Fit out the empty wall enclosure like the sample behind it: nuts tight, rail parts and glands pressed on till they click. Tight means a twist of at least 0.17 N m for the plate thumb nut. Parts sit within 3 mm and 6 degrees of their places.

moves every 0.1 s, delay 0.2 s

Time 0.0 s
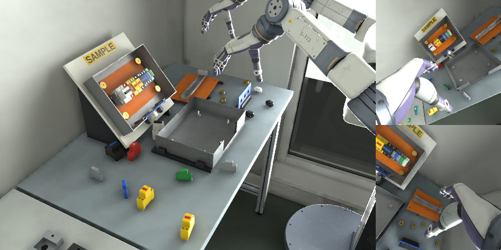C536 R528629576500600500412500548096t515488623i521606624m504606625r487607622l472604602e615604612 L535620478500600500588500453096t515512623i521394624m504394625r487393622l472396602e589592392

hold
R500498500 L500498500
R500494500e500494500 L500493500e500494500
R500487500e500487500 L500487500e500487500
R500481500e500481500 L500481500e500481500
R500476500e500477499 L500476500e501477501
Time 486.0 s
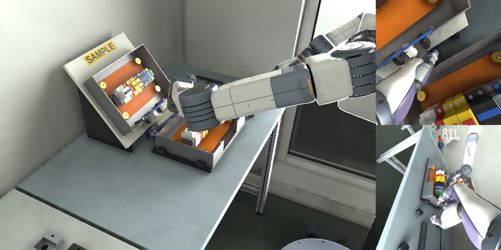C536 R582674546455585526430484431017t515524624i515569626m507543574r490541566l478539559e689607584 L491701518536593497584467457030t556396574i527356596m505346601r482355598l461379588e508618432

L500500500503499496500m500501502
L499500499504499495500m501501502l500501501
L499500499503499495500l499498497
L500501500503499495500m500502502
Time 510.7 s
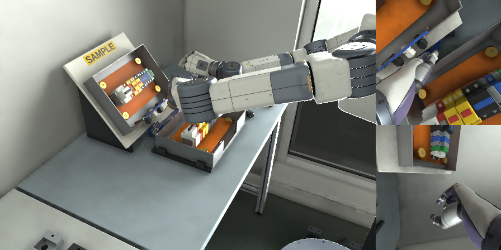C536 R500665580467537587411457485017t515524624i515569626m507543574r490541566l478539559e618641553 L493699517537592491579463452029t556396574i527356596m504347602r482355597l461380588e507614433

L498500500498504497500
L498500500496502496500
L499498500496501496500
L501498499496501495500m500500501
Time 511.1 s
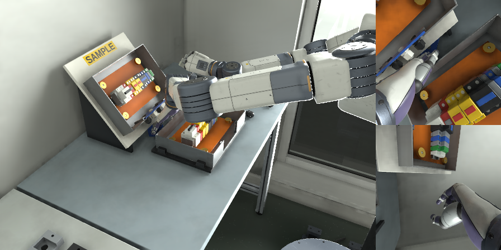C536 R500665580467537587411457485017t515524624i515569626m507543574r490541566l478539559e619641553 L492699517540591486575459447030t556396574i527356596m504347602r482355597l461380588e507614434

L501498499496501495500m501501502
L502497499496501495500m501502502
R499500500 L503497499496501495500m501503503
L503497500496500495500m500501500
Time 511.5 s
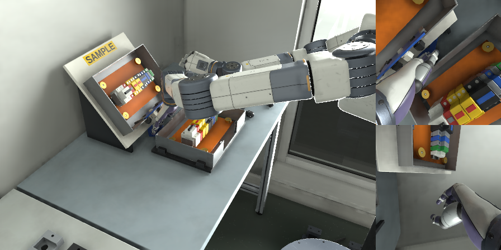C536 R500665580467537587411457485017t515524624i515569626m507543574r490541566l478539559e618641553 L493698516545587480571451449030t556396574i527356596m505345601r482355597l461380588e507613438

L503497500496500496500m500502502
L503497500497499496500
L502498501498497497500m500502503
L502500502499494498500e500497503
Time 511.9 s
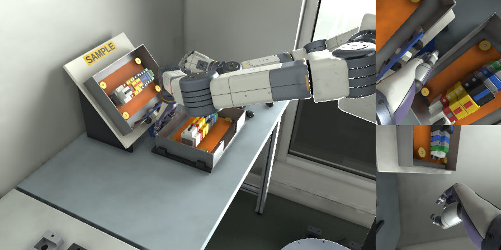C536 R500665580467537587411457485017t515524624i515569626m507543574r490541566l478539559e618641553 L494696516550583476568445451030t556396574i527356596m505345600r482355597l461380588e508613440

L502500503500493499500m499504504
L502500502500493500500m499505505
L501501502500493499500m498504505
L501501503500493499500
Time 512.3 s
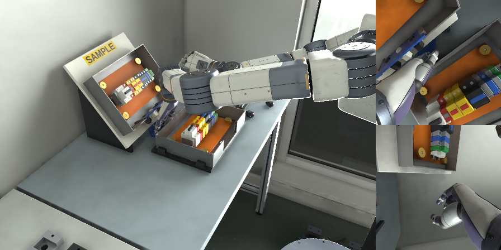C536 R500665580467537587411457485017t515524624i515569626m507543574r490541566l478539559e618641553 L495696517553582480571444458030t556396574i527356596m505345600r482355597l461380588e508612441

L502501503500492499500m498504505
L502501502500493499500m498504505
L501501501500496499500m498505505
hold
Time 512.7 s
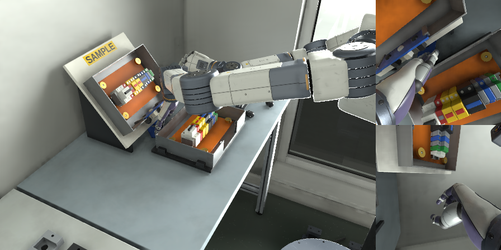C536 R500665580467537587411457485017t515524624i515569626m507543574r490541566l478539559e618641553 L495696519555582486575444464030t556396574i527356596m505346601r482355597l461380588e508613441

hold
Lm498504505
hold
L500502498500500501500m497505506
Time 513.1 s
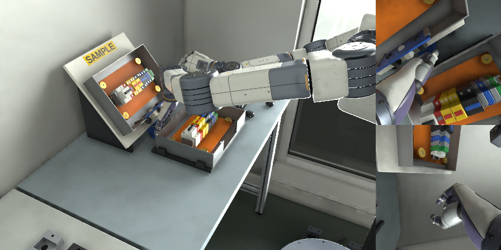C536 R500665580467537587411457485017t515524624i515569626m507543574r490541566l478539559e618641553 L495696519555582487575444466030t556396574i527356596m505346601r482355597l461379588e508613441

L500503498501501502500
L499504498502502503500m497504505
L499504498502502503500
L499504500502502503500m498505505
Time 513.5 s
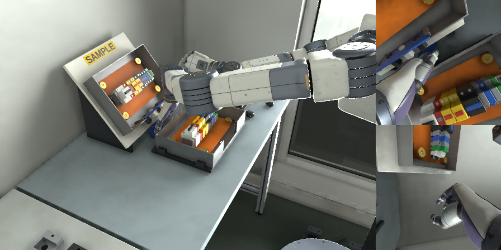C536 R500665580467537587411457485017t515524624i515569626m507543574r490541566l478539559e618641553 L495696519553584488577447464029t556396574i527356596m504347603r482355597l461379588e508613440

L499504502502501503500m498502502
L500504503502500503500m499501500
L500505504502500503500m500499498
L499506504503501504500m502499498
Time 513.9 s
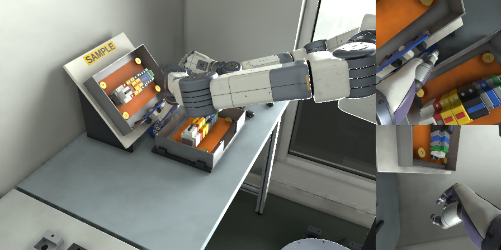C536 R500665580467537587411457485017t515524624i515569626m507543574r490541566l478539559e618641553 L494698519547587490579453460028t556396574i527356596m502350606r482355597l461379588e507613439

L499506504504502505500
L499507504504502506500m503499499
L500506504504502505500m503500499
L500504503502501503500m503499499
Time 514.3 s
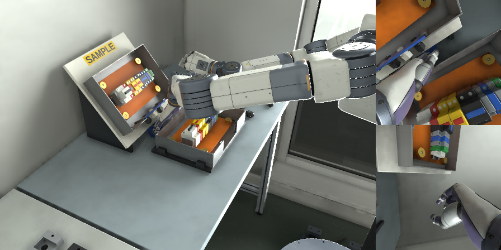C536 R500665580467537587411457485017t515524624i515569626m507543574r490541566l478539559e618641553 L494700521540592494582462457028t556396574i527356596m502350605r482355597l460379588e507614437

Lm503499499
hold
Lm502499499
Ll500501501
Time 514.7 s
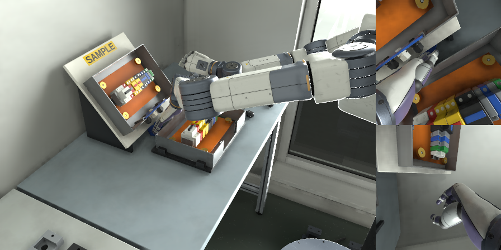C536 R500665580467537587411457485017t515524624i515569626m507543574r490541566l478539559e618641553 L494701522537593495583465456028t556396574i527356596m504349604r482355597l460379588e508615437

Ll500498497
Lm501499499
hold
L500500500501500499500m501499499
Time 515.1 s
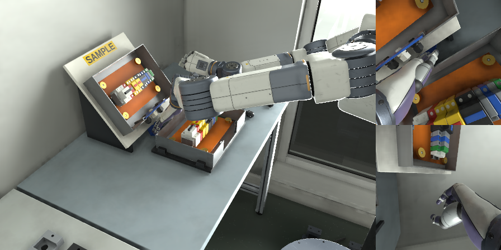C536 R500665580467537587411457485017t515524624i515569626m507543574r490541566l478539559e618641553 L494701522537593495582465456029t556396574i527356596m505349603r482355597l461380589e508615437

L500500500502500498500m500499499
L500499499503499496500m500498499
L499499499503499495500
L499500499503499495500m500498498
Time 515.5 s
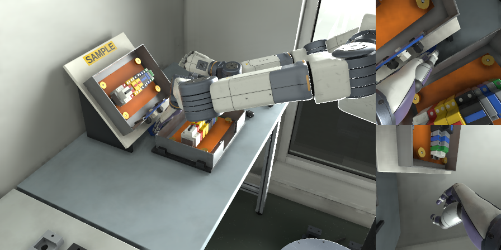C536 R500665580467537587411457485017t515524624i515569626m507543574r490541566l478539559e618641553 L494701522540592498582464455029t556396574i527356596m505347602r482355597l461379588e507615436

L499501499503499495500m500497497e500500496
L499501499503499495500r500501501
L498501499503499494500
L499502498503500494500r499502502
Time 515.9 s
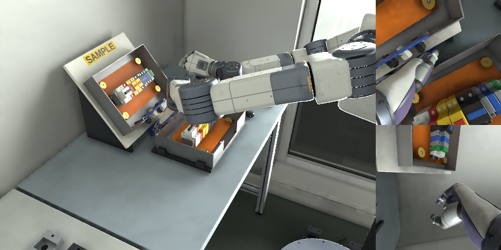C536 R500665580467537587411457485017t515524624i515569626m507543574r490541566l478539559e618641553 L494700522545589502580461455030t556396574i527356596m505345601r483354596l461379588e507615434

L500502496501502495500m500499499
L501502494499505495500m500499498r499502503
L501502494498506495500m500500499
L501502494498506495500m499501501r498504505
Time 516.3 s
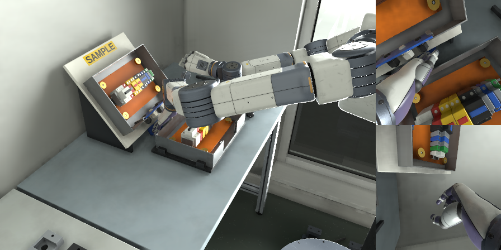C536 R500665580467537587411457485017t515524624i515569626m507543574r490541566l478539559e618641553 L494699521549587504578459452030t556396574i527356596m505345600r483353595l461379588e507616432

L502502494499507495500
L503502494499507495500m499502502r498505505
L502503493498507495500m500500499r499505505
L502503493497507496500m500501500r499505505
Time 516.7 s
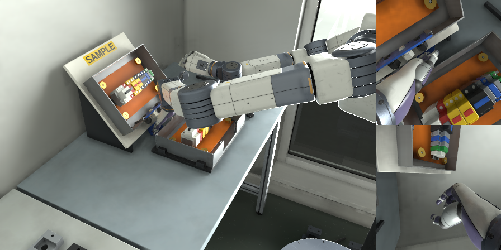C536 R500665580467537587411457485017t515524624i515569626m507543574r490541566l478539559e618641553 L493698519552585499571456445030t556396574i527356596m504346602r482353596l461379588e507616431

L502504494497507496500m500499498r499505505
L502504494498507496500m500499498
L502504494498507495500m500499498r499505506
L501504494497507495500m501500497
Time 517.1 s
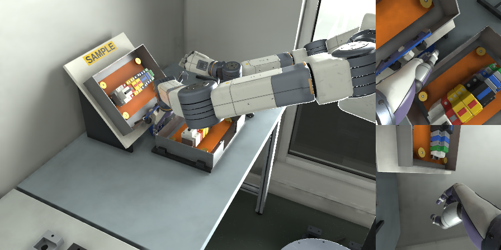C536 R500665580467537587411457485017t515524624i515569626m507543574r490541566l478539559e618641553 L493698517553584493565454439029t556396574i527356596m504347603r482355596l461379588e507616431

L501504494497507495500m501499497l500501501
L501504494497508496500m501498495l499498497
L501504494497508496500m501500498
L501504495498507495500m500501502
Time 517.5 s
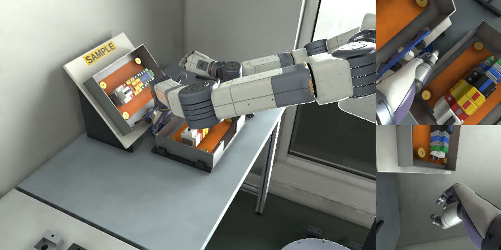C536 R500665580467537587411457485017t515524624i515569626m507543574r490541566l478539559e618641553 L492697515554583487558452434030t556396574i527356596m504345599r482354596l461380589e507616432

Lm500500502r501506507
Lm500498499
Lm500500501
Lm500502503r502506507
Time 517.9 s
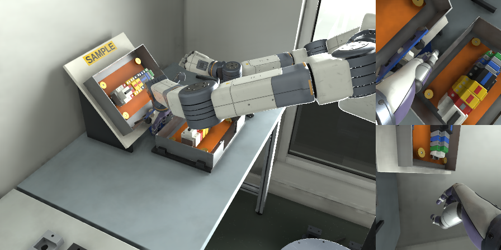C536 R500665580467537587411457485017t515524624i515569626m507543574r490541566l478539559e618641553 L492697513554583484554452431031t556396574i527356596m505344599r481354597l460379588e508617433

L504505498497501496500
L504503498496502495500m500504504r502506506
L504502498494502494500m499504504r502507507
L504502498494502494500m499504505r501506506
L505502497494502494500r500505505
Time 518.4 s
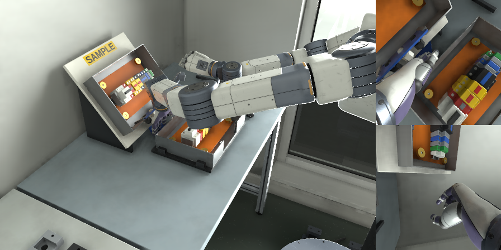C536 R500665580467537587411457485017t515524624i515569626m507543574r490541566l478539559e618641553 L492696513555582483553450431030t556396574i527356596m505345600r483355598l460379588e508616433

L504503497495501495500
hold
L503505497r499504504
Lr498504503
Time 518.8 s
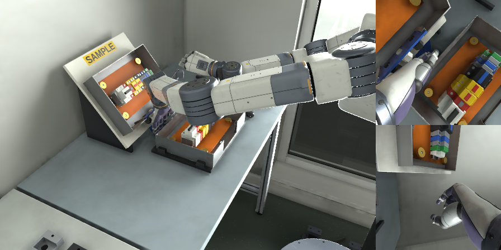C536 R500665580467537587411457485017t515524624i515569626m507543574r490541566l478539559e618641553 L492695513557579479550446433030t556396574i527356596m505346601r484356599l460379588e508616436

L503505497497500497500
L504505500496498500500
L505505503496496503500r498505505l500501501e499495505
L504505505496495505500r497504505l500498497
L503504505496495505500m499503503
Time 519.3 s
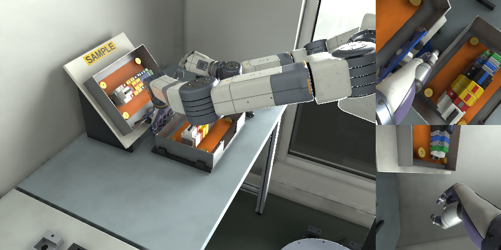C536 R500665580467537587411457485017t515524624i515569626m507543574r490541566l478539559e618641553 L493695514556580479552446434030t556396574i527356596m505346601r484357599l460379588e508616436

L502504504497495505500r498501501
L501505503498494504500r499500500
L501504503499494504500r500498498
L501504502500494504500m499500500r500496497
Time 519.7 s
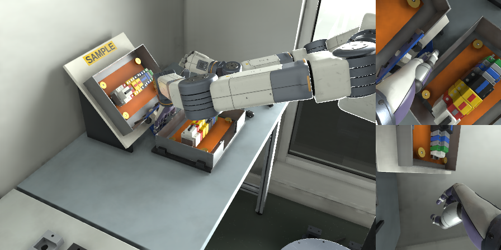C536 R500665580467537587411457485017t515524624i515569626m507543574r490541566l478539559e618641553 L494696516549585480562450440029t556396574i527356596m504348604r481361603l461380588e507613437

L500504503500494504500r500496496
L499504503501494504500m499499499r501497497
L499504503501494504500r501500499
L499505502501494504500m499498498r501500500
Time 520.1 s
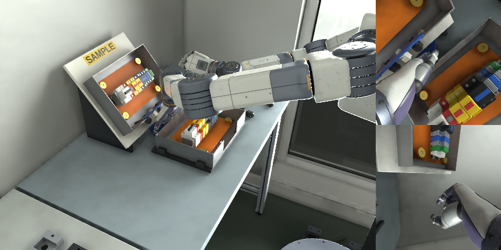C536 R500665580467537587411457485017t515524624i515569626m507543574r490541566l478539559e618641553 L493698517546587484570454445029t556396574i527356596m504349604r481356599l461379588e507613436

L500505502502494504500
L499505502502494504500m499498498r500497497
L499505503502494504500m499498497r500497496
L499504503502495503500r500497496
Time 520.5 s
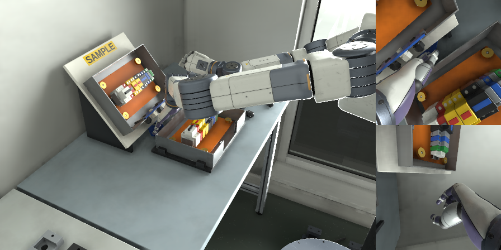C536 R500665580467537587411457485017t515524624i515569626m507543574r490541566l478539559e618641553 L493700519541591490577460450029t556396574i527356596m504348604r483358601l461379588e507613436

L499502502501497502500
Lr500500499
hold
Lm501500500
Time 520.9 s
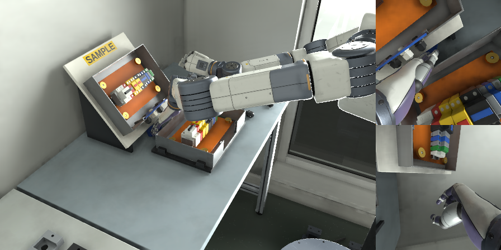C536 R500665580467537587411457485017t515524624i515569626m507543574r490541566l478539559e618641553 L492701520537593495582465455030t556396574i527356596m504347601r483354597l461379588e507614436

hold
Lm501500501
Lr500500501
L501500501
Lm500499499
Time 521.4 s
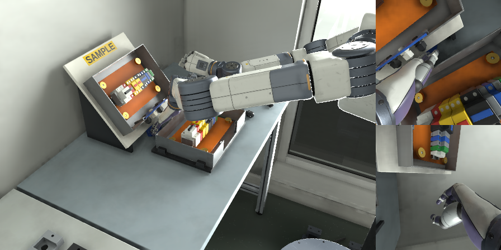C536 R500665580467537587411457485017t515524624i515569626m507543574r490541566l478539559e618641553 L492701520537593495582465455030t556396574i527356596m504346602r483355597l461379588e507614436

Lm500501500
Lm500500499
Lm500501500
L499500499501500499500l500501501
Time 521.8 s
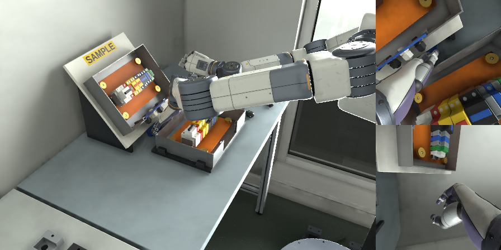C536 R500665580467537587411457485017t515524624i515569626m507543574r490541566l478539559e618641553 L493701520537593495582465455030t556396574i527356596m504347602r483355598l461379588e507614436

L499499499502499497500l499498497e499498497
L499500499503499496500m500501502
L499500499504499496500
L499500499504499495500m500500501r500500499
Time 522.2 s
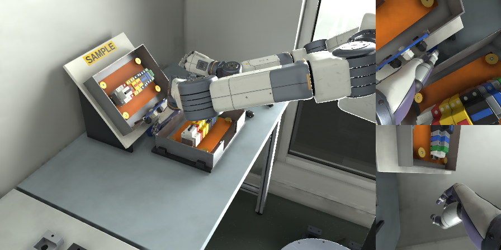C536 R500665580467537587411457485017t515524624i515569626m507543574r490541566l478539559e618641553 L493701520540592497582464455029t556396574i527356596m505347602r483355598l461380589e507614435

L500501499504500495500m500500499
L499501499503500495500m500499499
L499502499503500495500m500500499r499501501
L500502498502501495500
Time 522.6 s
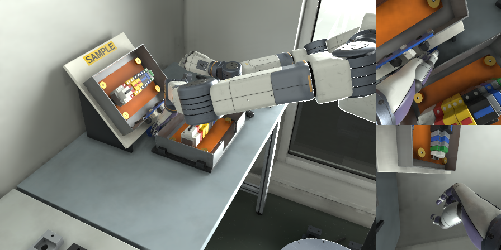C536 R500665580467537587411457485017t515524624i515569626m507543574r490541566l478539559e618641553 L492700520545590503580462453030t556396574i527356596m504347602r483354596l460379588e507614433

L502502497500503495500
L502502496499505495500m500501501r499501502
L502501496499505496500
L502501495498505496500m501501502r499502503
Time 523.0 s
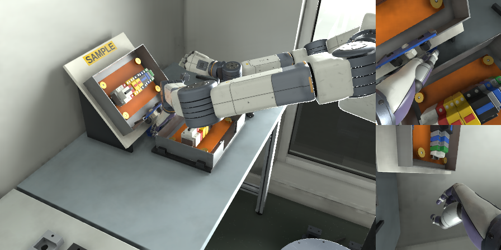C536 R500665580467537587411457485017t515524624i515569626m507543574r490541566l478539559e618641553 L492700519549587504577459451030t556396574i527356596m504346601r482353594l460379588e507615431

L502501495498506495500r499504505
L503501496498506495500
L503501496498505495500m501503504
L503501495498505495500r499505506
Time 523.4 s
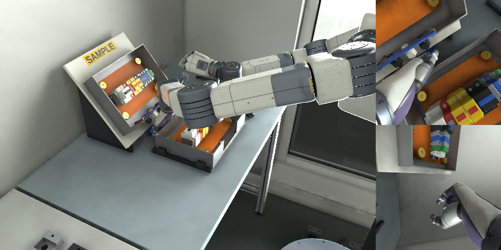C536 R500665580467537587411457485017t515524624i515569626m507543574r490541566l478539559e618641553 L492699517552586498571456445030t556396574i527356596m504345600r482352594l460379588e507615430

L502502495498506496500
L502502495498507496500m501503504
L502502495498507496500r499506506
L502502495497506496500m501504504r499506506
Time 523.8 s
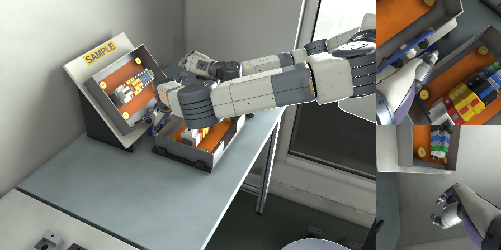C536 R500665580467537587411457485017t515524624i515569626m507543574r490541566l478539559e618641553 L492698515553584493566454440030t556396574i527356596m504345600r482353596l460379588e507615430

L501502495497506496500m501506506
L501503496497506495500m501504504r499505506l500501501
L502503496497507495500m501502502l500498497
L502503495497507495500
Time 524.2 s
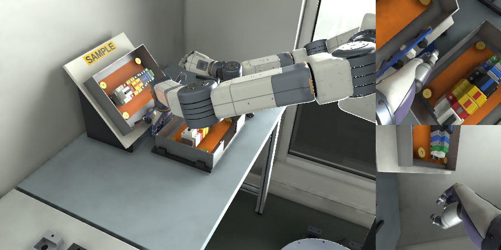C536 R500665580467537587411457485017t515524624i515569626m507543574r490541566l478539559e618641553 L492697514554583488560452436029t556396574i527356596m504347602r483356598l460380589e507615431

L502503496497507495500r499504504
L502503496497507495500r499503503
L502503496497507495500r499503503
L502504496497505495500m502503503
